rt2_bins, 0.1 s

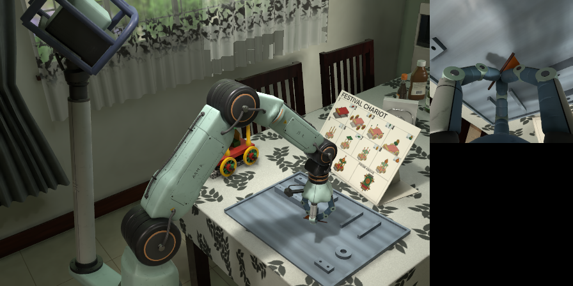R 466 -168 73, -1 0 -100, 95 31 -1, 2, tips 0 -11 133, 6 5 132, -6 5 133. Base. Camera -545 -721 961, 64 61 -47, 66 -75 -6

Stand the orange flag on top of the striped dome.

0 130 132 131 125 130 137 255 128 128 128 128 128 128 128 128 128 128 128 128
